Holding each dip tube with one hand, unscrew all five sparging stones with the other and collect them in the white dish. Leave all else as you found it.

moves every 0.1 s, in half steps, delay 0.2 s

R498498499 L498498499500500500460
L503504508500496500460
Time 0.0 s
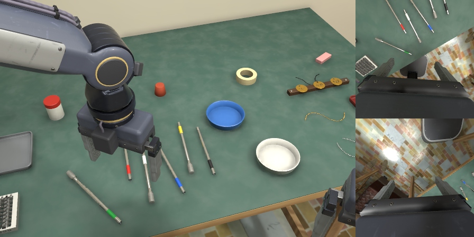C544 R559609300500600500407500538110e525517237 L475623346500600500593500463110e416522315

L513514524500490500460
L527528547500482500500
L540542566500474500500
L548548579501470498460
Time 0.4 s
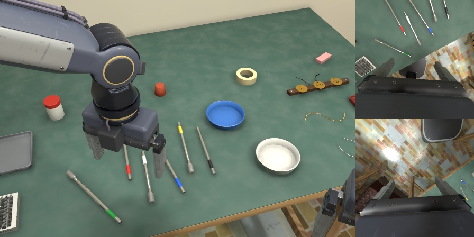C544 R559609300500600500407500538110e525518237 L478626351499600500595500469096e420526318

L550550584501468498460
L550550584501468498460
L551552587503466499471
L552552585503466499500
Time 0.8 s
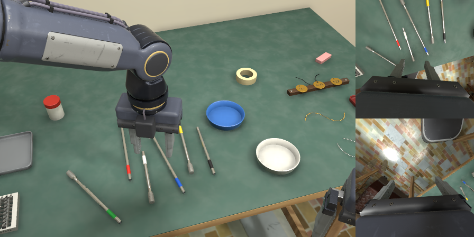C544 R559609300500600500407500538110e525518237 L489636368500600499600500491038e433540327

L550550584501468498500
L543544574501472498500
L531534558501478498500
L518518532503486499500
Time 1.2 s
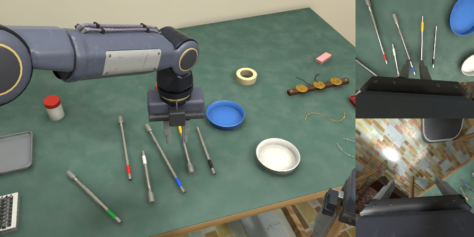C544 R559609300500600500407500538110e525517237 L499646385500600499599500513024e445562334

L507506514
hold
hold
hold
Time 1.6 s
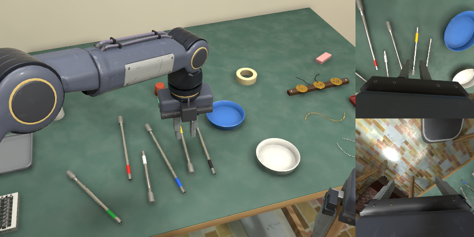C544 R559609300500600500407500538110e525517237 L502649389500600500598500519024e448570336

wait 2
L496496498
L495496498
R496498498
hold
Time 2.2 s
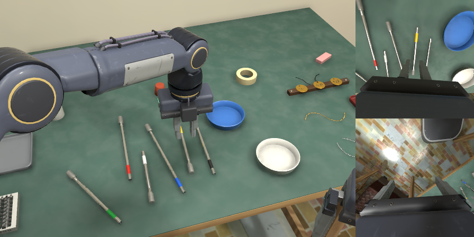C544 R559609300500600500407500538110e525517237 L502649389500600500598500519024e447569336

hold
L499524497
L498548499
L496560498
L497552501
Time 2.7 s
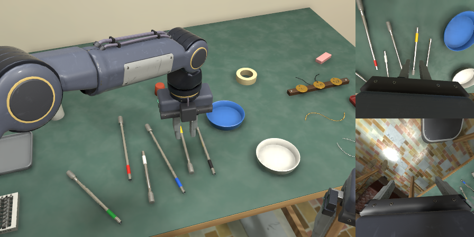C544 R559609300500600500407500538110e525517237 L502652389500600500598500519024e448572336

L496540498
L497524501
L498508499
hold
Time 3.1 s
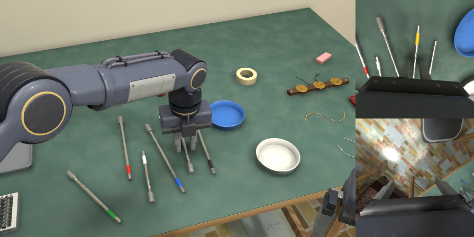C544 R559609300500600500407500538110e525517237 L502662389500600500598500519024e449576337

L496506498
hold
hold
L498502499
L498498499500502500476
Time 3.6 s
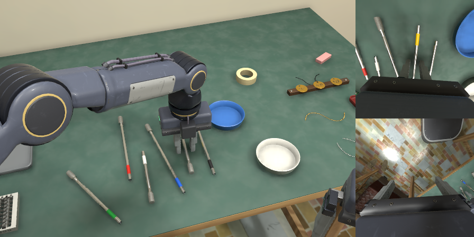C544 R559609300500600500407500538110e525517237 L502662389500600500598500519024e449577337

hold
L496496498500500500500
hold
hold
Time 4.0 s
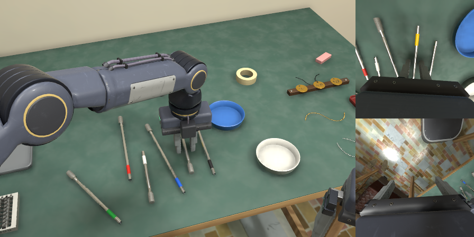C544 R559609300500600500407500538110e525517237 L502662389500600500598500519020e449577337

hold
hold
hold
R493500521502516505460 L498474499
R486502546504536511460 L499450497499496497500
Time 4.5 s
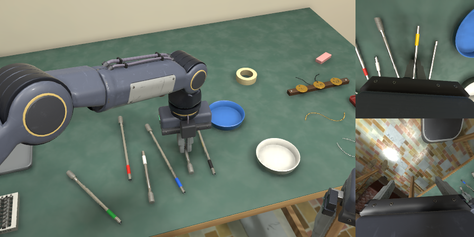C544 R559609300500600500407500538110e525517237 L502662389500600500598500519006e449577337

R480502568503566519460 L506430496498474486500
R476502577500590529460 L510430492494450473500
R475504585498604534460 L517428486490434463500
R474504587493608539460 L522432481485428460500
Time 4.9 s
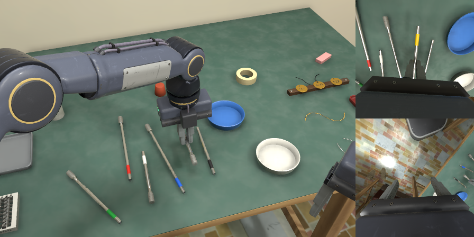C544 R556610312488599504432489572073e530521245 L503650388509600499593492535006e445566337

R473502584486604540460 L526438477479428460500
R475500585481602542469 L529442474474430460500
R474502587476600544500 L528448473472438465500
R476502583470596546500 L524458476474450471500
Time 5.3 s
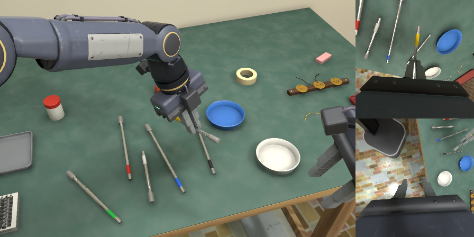C544 R551610330466593513504488599026e535527259 L509637384537593498559478578006e434551335

R475500585465596548500 L520468480479464478500
R475500585460594550500 L510476487485474484500
R476500583455588552500 L503486493491486491500
R474500582451582555500
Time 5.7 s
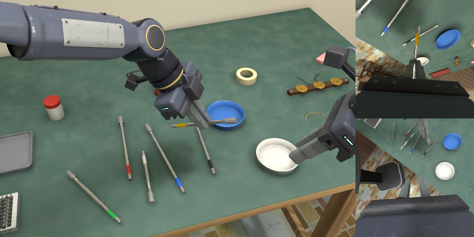C544 R547611348447582521564523573024e539536273 L513630380553585497530484594006e429546335

R470504581447578555500
R464508576444576556500
R456514563442568555500
R453518547446558550500
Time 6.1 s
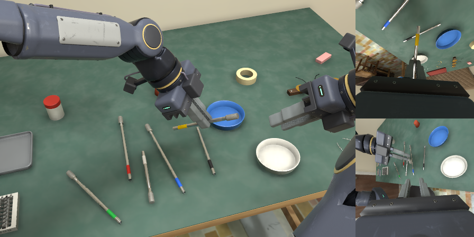C544 R541612365431567527572568515024e540549286 L513630380554584497528485595006e429545335

R456518529456542539500
R467514516467530529500
R480508506482516516500
hold
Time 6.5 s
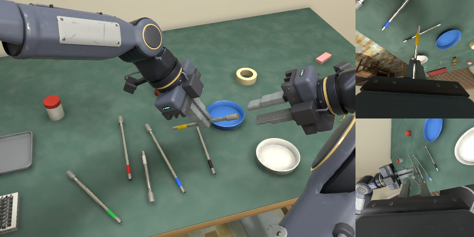C544 R533616373422554531546583470024e540556291 L513630380554584497528485595006e429545335

hold
hold
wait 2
R495496496
hold
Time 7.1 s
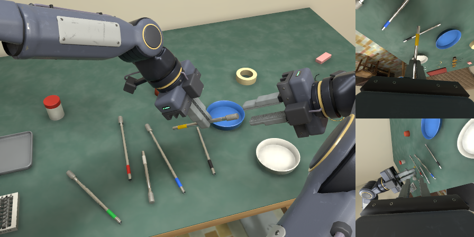C544 R532616373422553532543584466024e540556291 L513630380554584497528485595006e429545335

hold
hold
R478510505495504502500
R459522512491506505500
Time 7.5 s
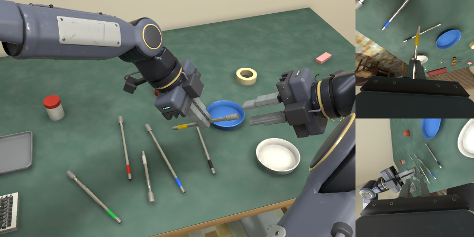C544 R532616372422553532543584467024e540555291 L513630380554584497528485595006e429545335

R457524513491506505500 L498498499
R469518510492506503500
R483508503
hold
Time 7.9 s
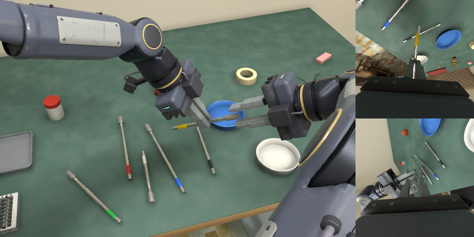C544 R524621375421553532539582459024e538556293 L513630380554584497528485595006e429545335

hold
R498498499500500500476
hold
hold
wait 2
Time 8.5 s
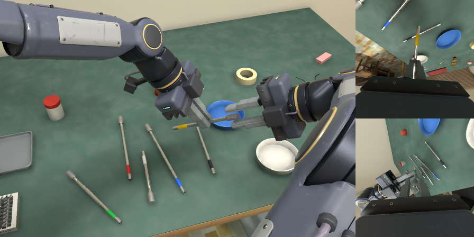C544 R524621376421553532539582459020e538556293 L513630380554584497528485595006e429545335

hold
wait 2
R497498497540474485500
R499498497580446468500
R499498497601432460500 L499498497
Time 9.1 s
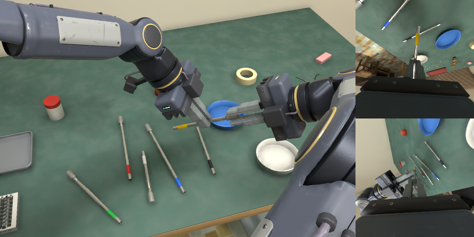C544 R524621375421553532540583461011e538556293 L513630380554584497528485595006e429545335

R498496499601432460500e525516487
R498496499599434461500
R498496499601432460500
R498498499601432462500
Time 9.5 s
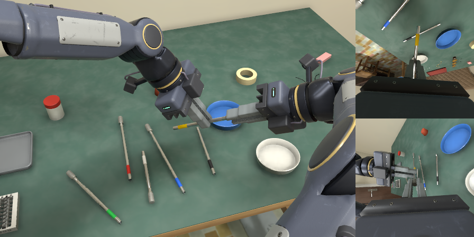C544 R524621375422553531562567541011e543557290 L513630380554584497528485595006e429545335

R498498499601432462500
R499498497601434462500
R499496497601432460500
R499496497601432460500
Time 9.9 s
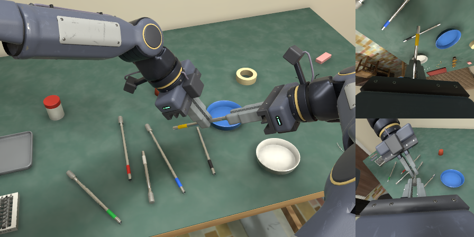C544 R524621375421553531538501593011e546560288 L514630380554584497528485595006e429545335

R498496499599434461500
R498498499601432462500
R499496497599434461500
R499496497601434462500
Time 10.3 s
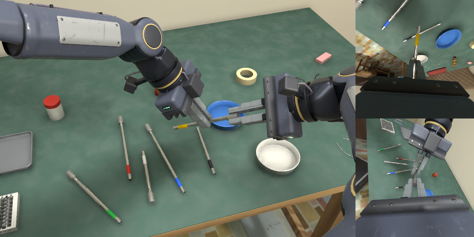C544 R524621375422553532485434574011e550563286 L514630380554584497528485595006e429545335

R499496497601432460500
R498498499599432461500
R498496499601432460500
R499496497601434460500
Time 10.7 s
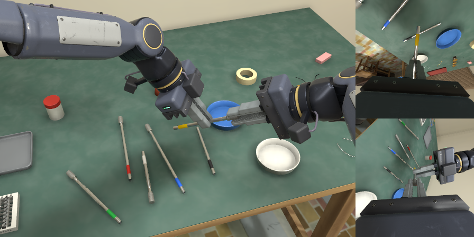C544 R525621375421553532444417499011e553566283 L514630380554584497528485595006e429545335

R499496497599434461500
R499496497601432460500
R501496498601432460500
R499496497599434461500
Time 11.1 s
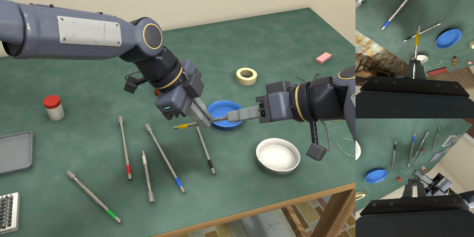C544 R525621375422554531445463425011e556571281 L514630380554584497528485595006e429545335

R499496497599434461500
R499496497601432462500
R501496498601432462500
R501496498599434461500
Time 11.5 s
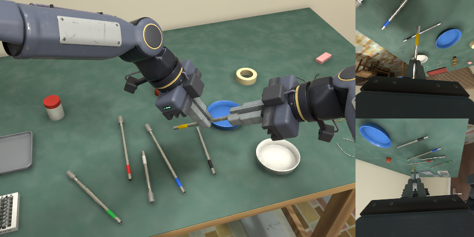C544 R525621375422554532488537408011e559576280 L514630380554584497528485595006e429545335

R501496498593438463500
R499496497561460477500e507530499
R498496499526484492500
hold
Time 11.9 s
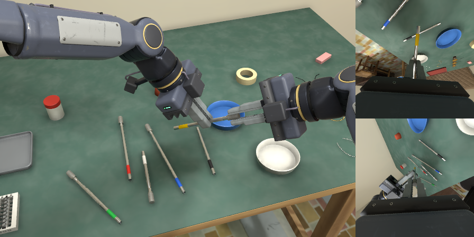C544 R525621375422554531538581455011e560581279 L514630380554584497528485595006e429545335

R501496498502500501500
hold
hold
R499496497500502500510
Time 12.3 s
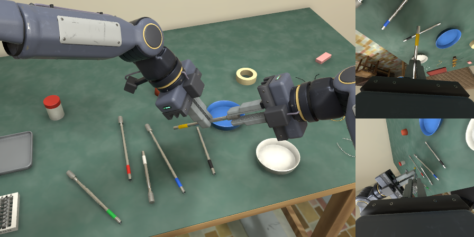C544 R525621375421553532540583461011e561582279 L514630380554584497528485595006e429545335

R498496499500502500508
hold
hold
R497498497492504503500
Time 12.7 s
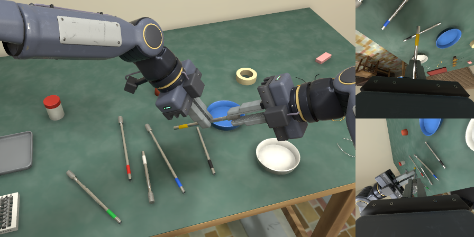C544 R525620375422553532540583461019e561582278 L513630380554584497528485595006e429545335

R496498498459526517500
R496498498425550530500
R498500499407564537500
R496500498401566539500
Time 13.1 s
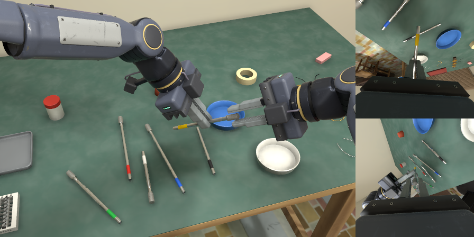C544 R525620375421553532522572434019e560580279 L514630380554584497528485595006e429545335

R496498498400568541500
R496498498401566539500
R496498498401566539500
R496498498400566541500
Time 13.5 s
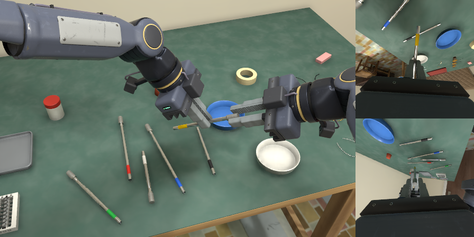C544 R525621375421553532469511406019e558574280 L514630380554584497528485595006e429545335

R498498499401568539500
R496498498401566539500
R496498498401566539500
R496498498400568541500
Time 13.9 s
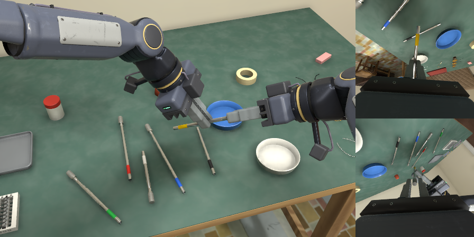C544 R525621375422553532439441448019e555568282 L514630380554584497528485595006e429545335

R496498498400568541500
R496500498401566539500
R498498499400566541500
R498498499400568541500
